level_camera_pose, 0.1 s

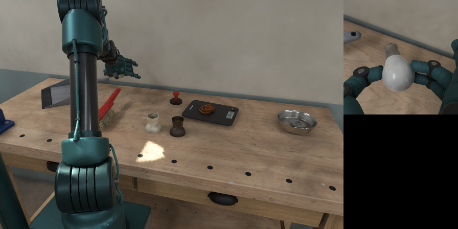R -246 453 1239, 9 67 73, 98 -19 6, 36, tips 0 -33 129, 35 78 145, 12 21 130, -12 23 131, -35 83 143. Camera 562, 0 48 88, 100 0 0
R438613560509567573598481506036t500500500i500500500m500500500r500500500l500500500

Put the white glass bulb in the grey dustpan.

R423612559517567572598480496021t500505498i500499500m500497499r500495498l500497501
